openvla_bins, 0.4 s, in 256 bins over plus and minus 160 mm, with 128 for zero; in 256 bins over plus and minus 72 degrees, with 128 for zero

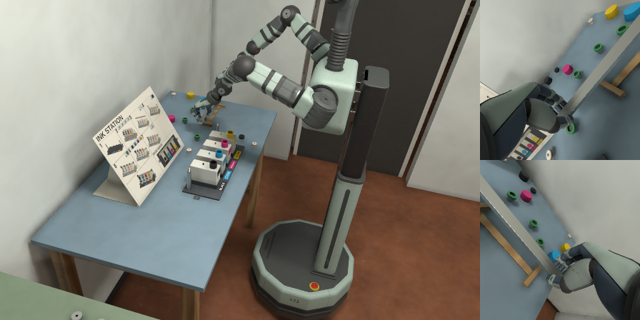R -90 -356 2065, -8 80 59, -98 -18 12, 15, tips 13 25 104, 18 53 105, 3 53 105, -10 52 103. L -168 -191 1834, -7 80 59, 95 24 -21, 15, tips 13 -25 104, 17 -53 105, 3 -53 105, -11 -52 103. Base. Camera 1864, 7 -80 -59

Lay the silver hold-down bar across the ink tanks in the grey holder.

129 125 55 128 128 128 0 128 129 128 128 128 128 128 127 127 128 128 128 129 125 55 128 128 128 0 128 128 128 128 128 128 128 128 128 128 128 128 128 128 128
